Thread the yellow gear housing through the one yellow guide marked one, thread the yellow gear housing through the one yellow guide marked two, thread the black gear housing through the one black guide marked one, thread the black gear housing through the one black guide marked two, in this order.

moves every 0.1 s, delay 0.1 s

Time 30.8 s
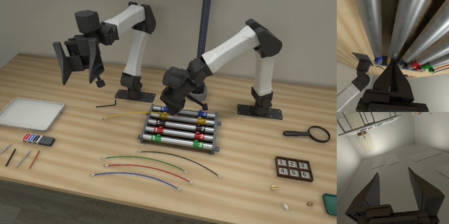C546 R432601380498490401599489499075 L493675429436576510483499401002

L528489499500499504500
L532489497500499504500
L528492497500500504500
L519495497
L513497497
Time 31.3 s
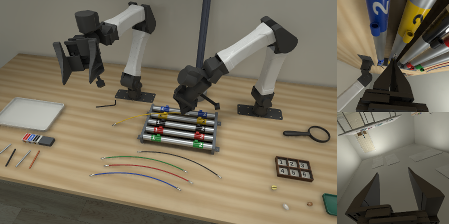C546 R432601380498490401599489499075 L505673427433574508486498401002

L509498497
L506498497
L504498497
L502498498
hold
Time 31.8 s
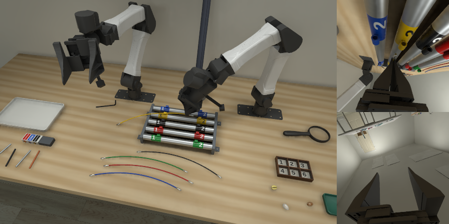C546 R432601380498490401599489499075 L510673426433573509485498401002

hold
hold
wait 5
L503499499500500501500
L505500499
L505501498500500500500
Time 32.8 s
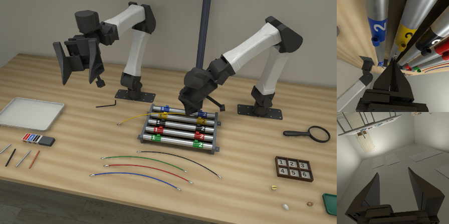C546 R432601380498490401599489499075 L511673426433573509485498401002

L504500496
L504500496
L506501496
L506502497
L506501497
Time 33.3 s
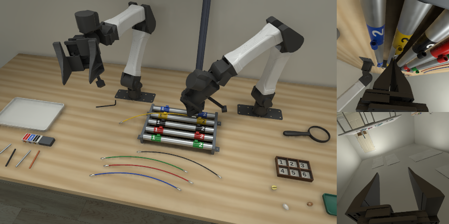C546 R432601380498490401599489499075 L513674424433574509486499401002

L505499498
L505498498
L507499498500501501500
L509500498500501501500
L512500498500501501500
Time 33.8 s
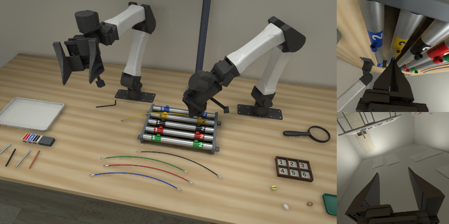C546 R432601380498490401599489499075 L515674424433573509485499401002

L513500498499501502500
L513500497
L512500497500500502500
hold
hold
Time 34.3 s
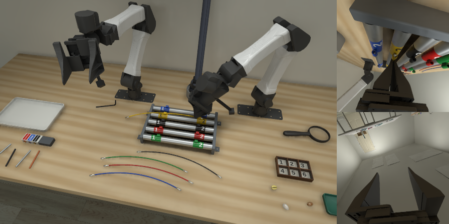C546 R432601380498490401599489499075 L520674422431572509485497401002

L503499500500500500500
hold
hold
L502500500500500500522
hold
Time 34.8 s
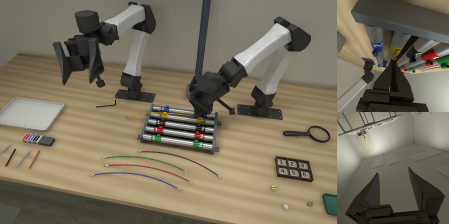C546 R432601380498490401599489499075 L520674422431572509485497401002

hold
hold
L501500500
L494501502500500498500
L485501504500500496500
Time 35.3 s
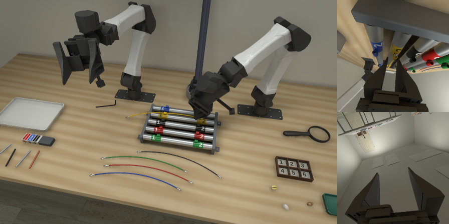C546 R432601380498490401599489499075 L520674423431571509484497401024

L476502506499500495500
L472501507499500495500
L477501506499500495500
L483500504
L491501502
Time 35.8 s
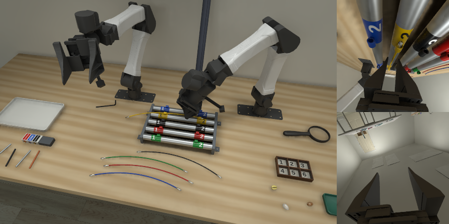C546 R432601380498490401599489499075 L509675425436576509484497401024

L496501501500499498500
hold
L498500501500500499487
hold
hold
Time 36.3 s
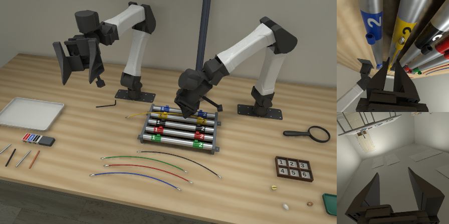C546 R432601380498490401599489499075 L508675426437577508484498401011

hold
L499501501
L500505501
L502509501500500499500
L503509501
hold
L503508502501500498489
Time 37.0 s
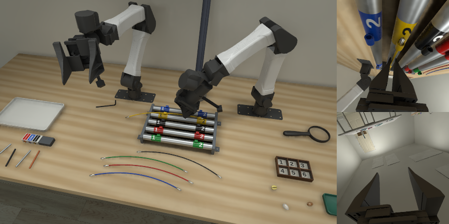C546 R432601380498490401599489499075 L508676425437577508484497401011

L503508501
hold
hold
L505508501
L512503498500500498500
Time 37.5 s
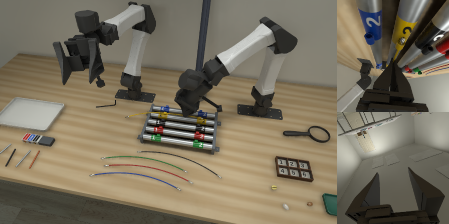C546 R432601380498490401599489499075 L508675425436577508484498401002

L520498497500501499500
L526498494
L525500494
L522501495499500500500
L519500496
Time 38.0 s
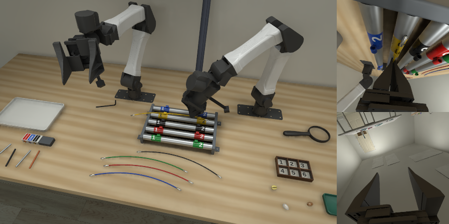C546 R432601380498490401599489499075 L516675423437577509483498401002

L515500497
L511500498500499498522
hold
L510500497
hold
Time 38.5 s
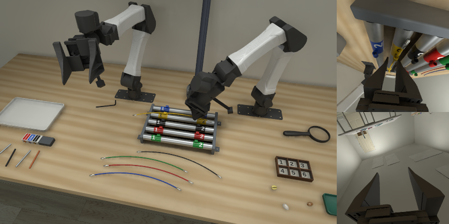C546 R432601380498490401599489499075 L519676423437577509483498402024

hold
hold
hold
hold
hold
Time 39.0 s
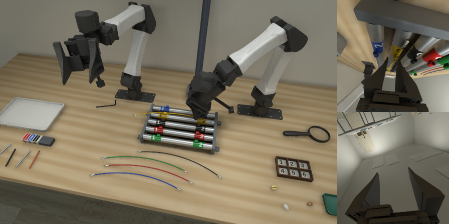C546 R432601380498490401599489499075 L520675423437577509483498401024

hold
L502486499499500501500
L501475497499501502500
L500475483498503501500
L499483468497506499500
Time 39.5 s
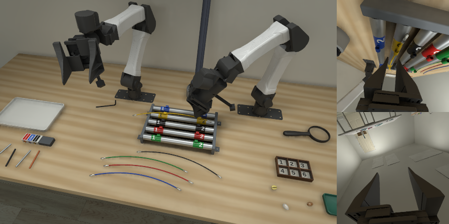C546 R432601380498490401599489499075 L520671422436577509482497402024

L500490454496508499500
L500493447496509499497
L502497443496510499500
L504500444496510499500
L509506444497510498500
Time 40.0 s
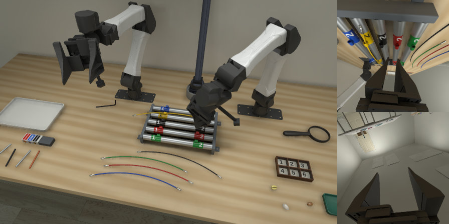C546 R432601380498490401599489499075 L520667398439578513468490406021

L514513447498509496500
L517520451500509496500
L518523456501509495500
L517523460501508495500
L514521465501507496500
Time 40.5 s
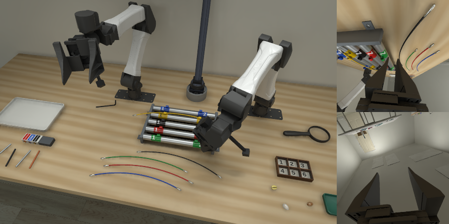C546 R432601380498490401599489499075 L527675374446582520452489413021

L512517472501505496500
L509513479501503496500
L506509487
hold
hold
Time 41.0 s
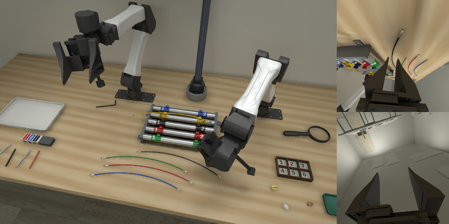C546 R432601380498490401599489499075 L531681364451584524446492416021

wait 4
L495512506501500500508
L489522513502500500500
L490526514503500500500
L491523510
L494519506
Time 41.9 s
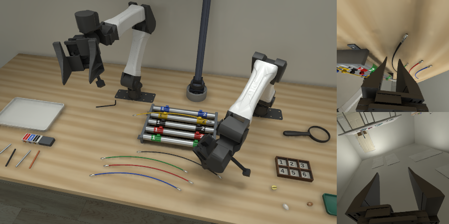C546 R432601380498490401599489499075 L528687367450583524446492416029

L497517505
L499515504
L500517504502500499471
L500517505
hold
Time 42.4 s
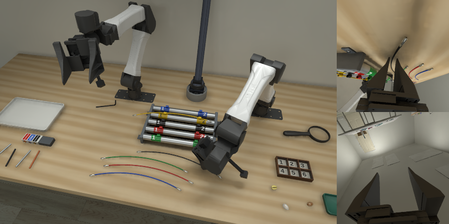C546 R432601380498490401599489499075 L526690367450583524446491416006

hold
hold
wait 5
L499495503501500500500
L498473500499499502500
L498454499500497505500
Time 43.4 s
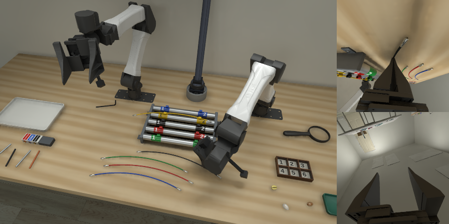C546 R432601380498490401599489499075 L527689367450583524446491416001

L496440498500495508500
L494431498500493511500
L495429500502492512500
L494431505504491512500
L490436511505491511500
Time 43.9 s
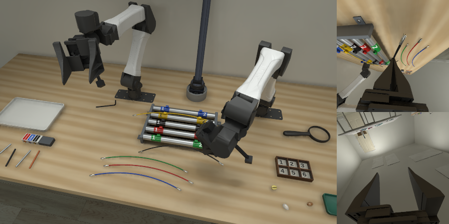C546 R432601380498490401599489499075 L526665368440577522455490411001

L481449521505492509500
L472462530504492507500
L462475538503494506500
L458484541502494505500
L456490539502494503500
